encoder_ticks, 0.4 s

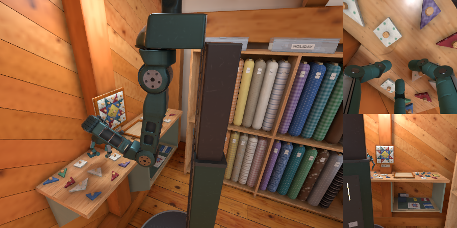R joints 2 2 124 -49 -109 -110, 392 -103 83, 16 -10 -98, 5 99 -9, 35, tips 0 -26 153, 22 13 153, -22 13 153. Torso joints 682. Base. Camera -25 555 635, 8 -90 -42, -100 -10 1
2072,2074,3459,1495,810,798,35,0,-26,153,22,13,153,-22,13,153,682,0,0,2048

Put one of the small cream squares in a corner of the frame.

2048,2256,3192,1539,829,825,35,0,-26,153,23,12,153,-23,12,153,682,0,0,2048
